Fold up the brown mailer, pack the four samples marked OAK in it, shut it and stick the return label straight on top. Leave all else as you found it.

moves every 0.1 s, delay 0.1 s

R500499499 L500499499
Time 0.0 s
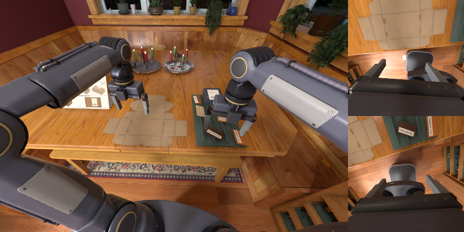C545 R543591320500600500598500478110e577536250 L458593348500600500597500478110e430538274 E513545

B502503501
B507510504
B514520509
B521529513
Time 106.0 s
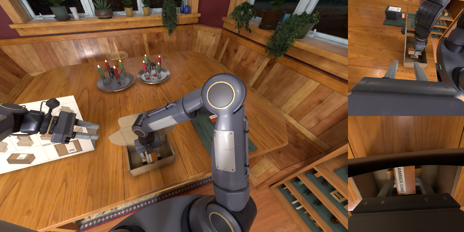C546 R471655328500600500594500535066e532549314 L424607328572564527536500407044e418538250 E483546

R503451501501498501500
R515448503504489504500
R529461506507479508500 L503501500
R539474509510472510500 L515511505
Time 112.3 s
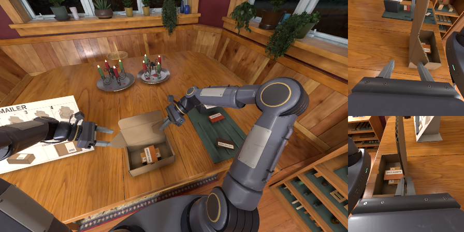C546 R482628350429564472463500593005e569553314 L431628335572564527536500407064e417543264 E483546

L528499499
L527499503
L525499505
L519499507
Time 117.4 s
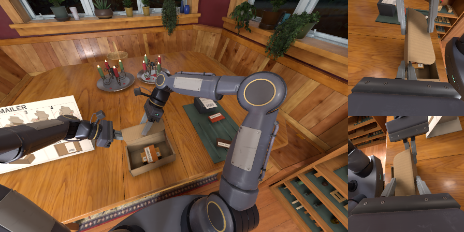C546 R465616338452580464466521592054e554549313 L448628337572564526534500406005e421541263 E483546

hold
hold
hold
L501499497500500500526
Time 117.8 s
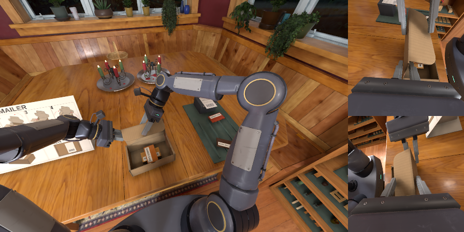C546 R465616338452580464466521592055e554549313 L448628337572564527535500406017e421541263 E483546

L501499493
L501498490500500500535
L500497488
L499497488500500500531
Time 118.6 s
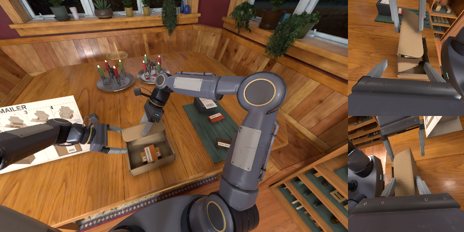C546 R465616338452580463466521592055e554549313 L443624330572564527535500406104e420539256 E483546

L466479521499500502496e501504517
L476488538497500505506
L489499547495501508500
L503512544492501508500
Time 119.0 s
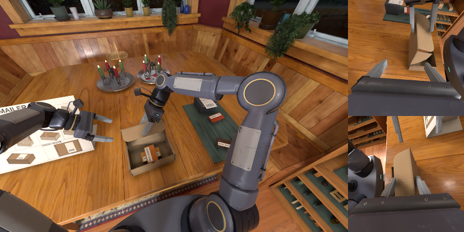C546 R465616338452580463466521592055e554549314 L430617341568569525535499406104e420541261 E483546

L520524534489501506500
L530532527488500505500
L533535523488500504500e522522541
L533537518490500503500e522522537
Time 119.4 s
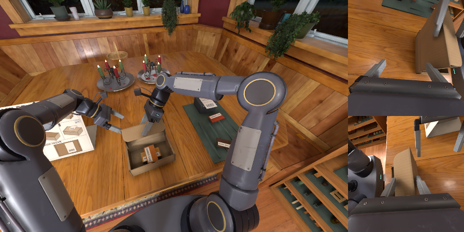C546 R465616338452580463466521592054e554549313 L439628356562578511534486407110e425549280 E483546

L535540512494500502500
L535540506498500501500
L534541504
L527532502
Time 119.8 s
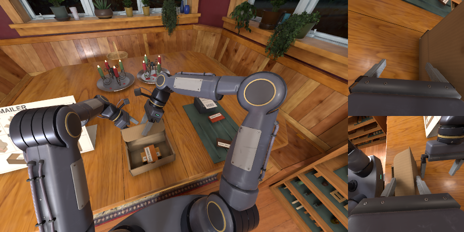C546 R465616338452580463466521592054e554549313 L454646361560580504534479409110e433557293 E483546

L512514500
L502502499
hold
hold
hold
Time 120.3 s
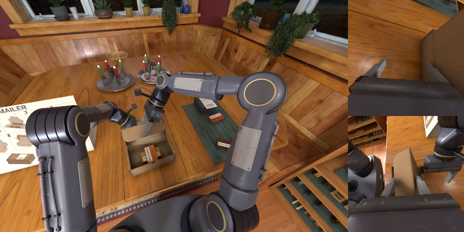C546 R465616338452580463466521592054e554549313 L459653362560580504535479409110e435560296 E483546

R504506490504498501500 L501499497500499500500
R507513481508497503500 L502499495500498500500
R509517477513499505500
R509519477516500506497
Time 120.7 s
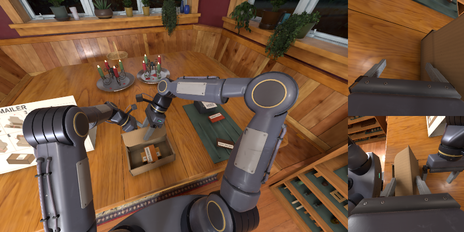C546 R467620333450581469463513592055e556547310 L459653361560580505536479409110e435559295 E483546

R509522478519500507500
R507523480520500507509
R505522485519500507500
R504519489517500507500
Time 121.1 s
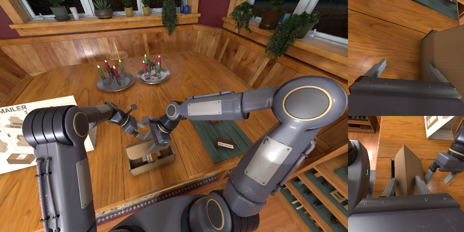C546 R471629325441580492464482591052e563542298 L459653361560580505536479409110e435559296 E483546

R503516492513500505500
R502514494510500503500
R501511497
R501508498
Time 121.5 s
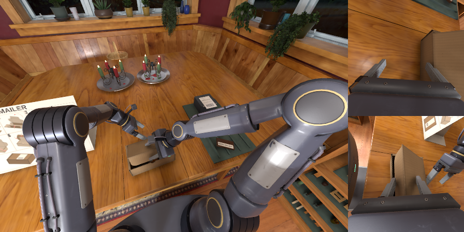C546 R472636321435576507466463586055e566541294 L459653361560580505536479409110e435559296 E483546

R501506497496500498500
R502504495490500496500
R502502494485500494500
R503503492482500493500 L500499498500500500460
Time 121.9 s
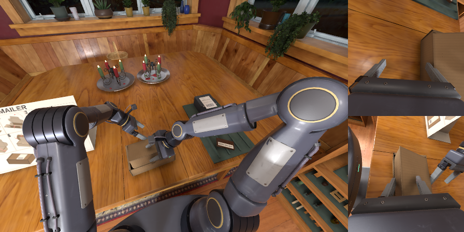C546 R472637320438578500464472589054e565542296 L459653361560580505536479409110e435559296 E483546

R503506492481500492500 L500499499500500500460
R502506493483500493500 L500499499500500500460
R501508493489500495500
R501510494 L500499499500500500460
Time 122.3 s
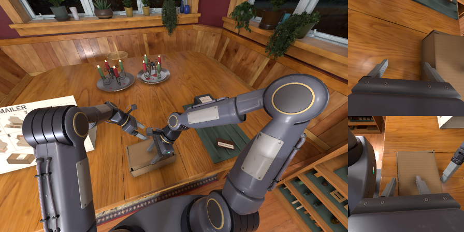C546 R474640318446582480463498593054e562544302 L459653360560580505536479409093e435559295 E483546

R501509496 L500499499500500500460
R500507498 L500499499500500500460
R500506499 L500500499500500500460
R500504499 L500500499500500500460
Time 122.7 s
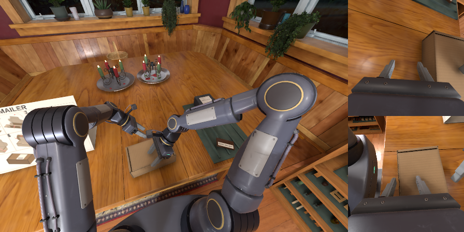C546 R474644317447582479463500593054e561545306 L459653360560580505536478409054e435559295 E483546

R500502499 L500499499501500500460
L500499499501500500467
hold
hold
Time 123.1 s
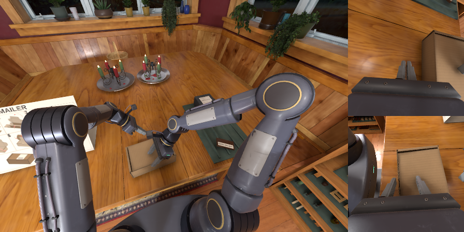C546 R474644317447582479463500593054e561546306 L459653360560580505536479409000e435559295 E483546

R507482505502501499460 L500473499e505490491
R516464513505502497485 L499449495501503500500e505480480
R529468523510504494500 L498448479506514502500
R539482533513505492500 L495462465510526504500
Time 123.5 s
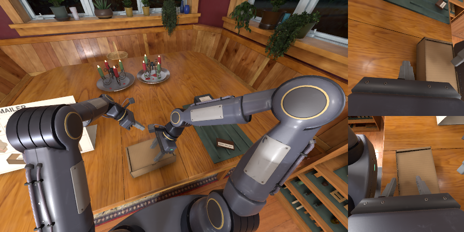C546 R479635321449584485465495594054e564542298 L459639359560580504532481407000e436554291 E483546

R544489538514506492500 L493476457512532505500
R546491539515507491500 L493486456512533505500
R546492538516506491500 L496494471508521503500
R547492539516506491500 L499498488503508501500
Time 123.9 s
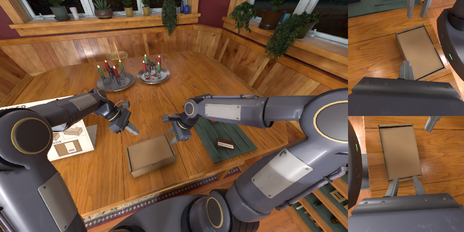C546 R498630337459591508472479594039e568539284 L456629342553584494490499401000e433545277 E483546

R547492540516507491500
R546492539516507491500
R546492538516506491500
R547493539516507491500
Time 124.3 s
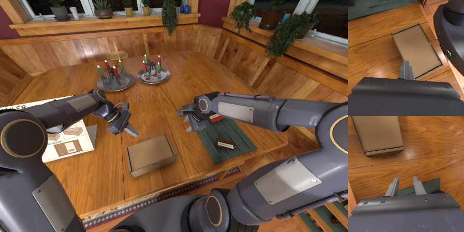C546 R519627355473590533477461589039e570538276 L456629341553585493487500401000e432544275 E483546

R546493539515507491500
R546493539516506491500
R547493540516506491500
R546494539516507491500
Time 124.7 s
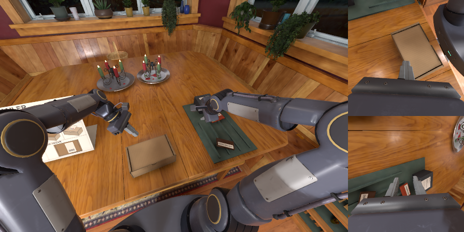C546 R539624372489583555479444580039e570538275 L456629341553585493487500401000e432544275 E483546

R543497539515507492500
R540502539514506493500
R528516536510504495500
R514530532505501497500
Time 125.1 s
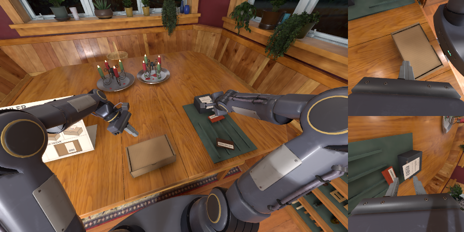C546 R557624389503570571479431569039e570539282 L456629341553585493487500401000e432544275 E483546

R505526522
R500510508
hold
hold
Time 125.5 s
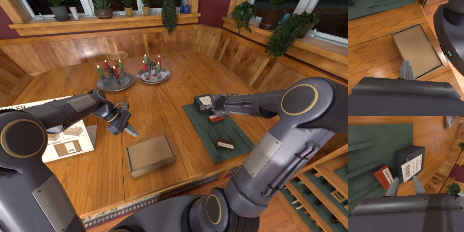C546 R559633397505568573478430567039e568542295 L456629340553585493487500401000e432544275 E483546

hold
L499500500
R499500499
R500503502
R501511513
